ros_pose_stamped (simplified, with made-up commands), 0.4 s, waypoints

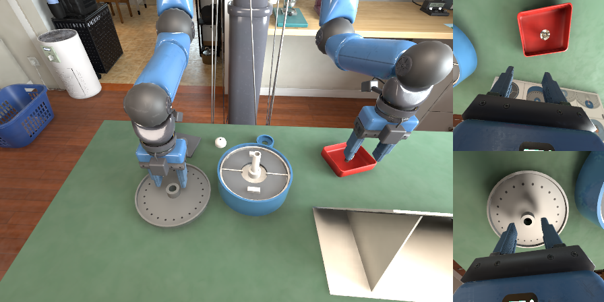R 595 -192 65, 0 0 -100, 0 100 0, 51. L 529 273 119, 0 -1 -100, 1 100 -1, 60. Base. Camera 915 -42 524, -68 -3 -73, -5 100 1
right_pose: {position: {x: 0.5948, y: -0.1916, z: 0.0653}, orientation: {x: 0.000, y: -1.000, z: -0.002, w: 0.002}}
right_gripper: {position: 0.0511}
left_pose: {position: {x: 0.5294, y: 0.2726, z: 0.1191}, orientation: {x: -0.003, y: -1.000, z: 0.003, w: 0.000}}
left_gripper: {position: 0.0597}
base: {forward: 0.0000, left: 0.0000, turn_left: 0.000}

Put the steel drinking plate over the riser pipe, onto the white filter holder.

right_pose: {position: {x: 0.5959, y: -0.1928, z: 0.0263}, orientation: {x: 0.000, y: -1.000, z: 0.000, w: 0.001}}
left_pose: {position: {x: 0.5292, y: 0.2731, z: 0.1190}, orientation: {x: -0.003, y: -1.000, z: 0.003, w: 0.001}}
